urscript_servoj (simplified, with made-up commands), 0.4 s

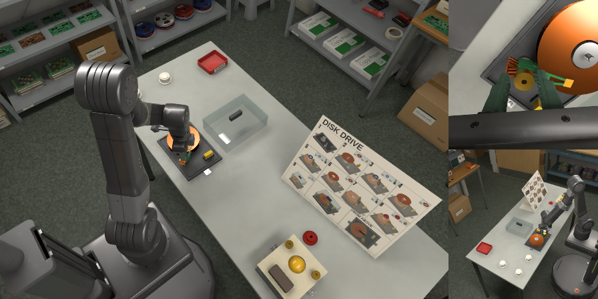R joints -43 28 114 0 38 -95, 351 186 77, -1 0 -100, 67 74 -1, 34. Torso joints 492. Base. Camera 81 -389 1100, 33 41 -85, 79 -62 1
servoj([-0.7572, 0.4884, 1.9907, 0.0012, 0.6684, -1.6504])
rq_move(175)
set_torso([0.492])
set_base([0.000, 0.000, 0.0000])

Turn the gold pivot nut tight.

servoj([-0.7569, 0.4891, 1.9926, -0.0021, 0.6613, -2.5229])
